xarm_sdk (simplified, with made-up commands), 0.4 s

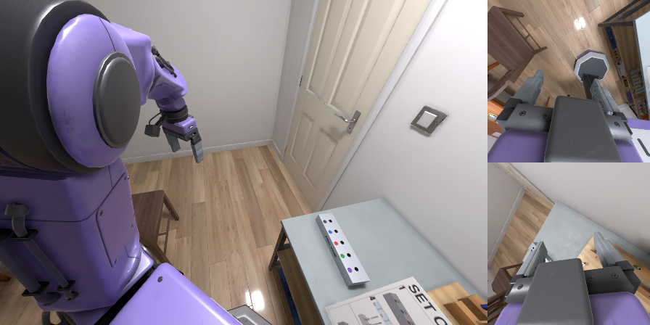R 575 -543 387, 63 21 -74, -1 -96 -28, 94. L 381 410 422, 0 0 -100, 0 -100 0, 94. Base. Camera 121 41 758, 63 38 -68, 51 -86 0
right.set_servo_cartesian([574.9, -542.6, 387.0, -159.1, -37.2, -13.8])
right.set_gripper_position(850)
left.set_servo_cartesian([381.5, 410.4, 422.5, 179.9, 0.0, 0.0])
left.set_gripper_position(850)
base.move(0.0, 0.0, 0.0)

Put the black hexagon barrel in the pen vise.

right.set_servo_cartesian([452.6, -720.0, 347.1, -174.2, -31.2, -35.9])
left.set_servo_cartesian([381.7, 411.0, 422.4, 180.0, 0.0, 0.0])
base.move(0.2, 0.0, 0.0)
